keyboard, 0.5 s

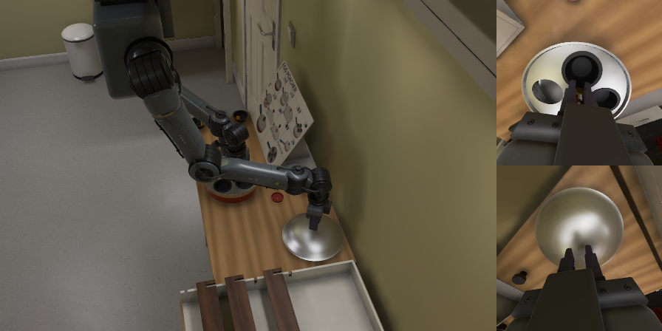R 215 1350 1098, 0 100 1, -31 1 -95, 24. L -52 1360 1336, 0 100 0, -55 0 -83, 15. Base. Camera 1428, -1 70 72, 100 1 0

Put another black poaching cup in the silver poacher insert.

L> r5 z11
